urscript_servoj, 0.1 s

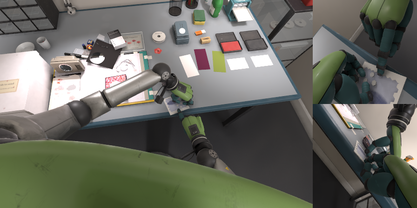R joints -15 31 -45 111 -46 -30 47, 352 -72 -21, 50 2 -87, 71 57 42, 0, tips 32 78 94, 29 110 121, 6 40 64, -10 38 59, -22 37 55. L joints 27 16 -51 85 59 -65 -52, 432 -31 -11, 1 -2 -100, 4 100 -2, 4, tips 17 -33 106, 18 -61 108, 6 -44 74, -10 -40 66, -21 -39 59. Camera 107 14 681, 39 9 -92, 23 -97 0
servoj([-0.2695, 0.5326, -0.7866, 1.9450, -0.8059, -0.5151, 0.8153]) # right
rq_move(255) # right
set_thumb([0.032, 0.078, 0.094]) # right
set_index([0.029, 0.110, 0.121]) # right
set_middle([0.006, 0.040, 0.064]) # right
set_ring([-0.010, 0.038, 0.059]) # right
set_little([-0.022, 0.037, 0.055]) # right
servoj([0.4683, 0.2843, -0.8983, 1.4847, 1.0378, -1.1312, -0.9105]) # left
rq_move(245) # left
set_thumb([0.017, -0.033, 0.106]) # left
set_index([0.018, -0.061, 0.108]) # left
set_middle([0.006, -0.044, 0.074]) # left
set_ring([-0.010, -0.040, 0.066]) # left
set_little([-0.021, -0.039, 0.059]) # left

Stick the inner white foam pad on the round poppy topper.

servoj([-0.2523, 0.5360, -0.8057, 1.9347, -0.7740, -0.5419, 0.7885]) # right
set_index([0.031, 0.095, 0.125]) # right
set_little([-0.022, 0.038, 0.056]) # right
servoj([0.4679, 0.2837, -0.8980, 1.4819, 1.0383, -1.1298, -0.9129]) # left
rq_move(255) # left
set_thumb([0.017, -0.037, 0.106]) # left
set_index([0.018, -0.056, 0.108]) # left
set_middle([0.006, -0.043, 0.075]) # left
